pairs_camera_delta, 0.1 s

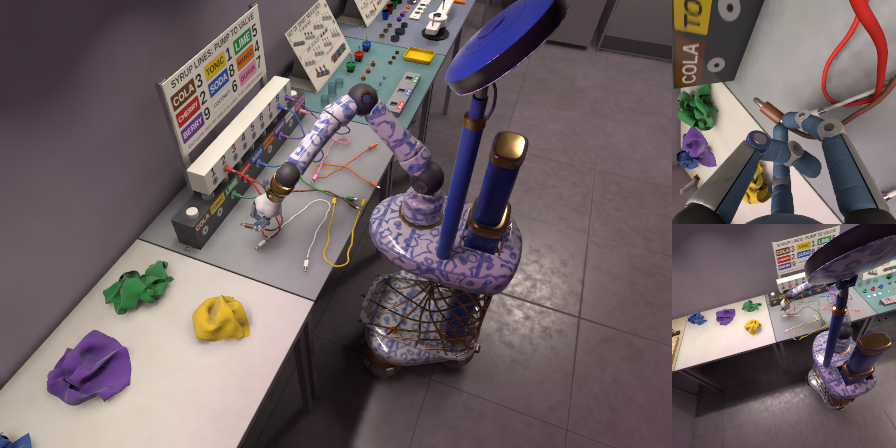R -270 5 1657, -50 61 61, 84 51 17, 14, tips 0 28 101, 9 2 145, -7 0 144. Base. Camera 2169, -1 -67 -74

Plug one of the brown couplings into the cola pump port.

position x=-53 y=+21 z=-2 rotation rx=-0.9 ry=+1.6 rz=+5.0 grip=-3 thumb thumb_x=+0 thumb_y=+0 thumb_z=+0 index index_x=-14 index_y=-2 index_z=-7 middle middle_x=+15 middle_y=-1 middle_z=-8 | base forward=+0 left=+0 turn_left=+0.0
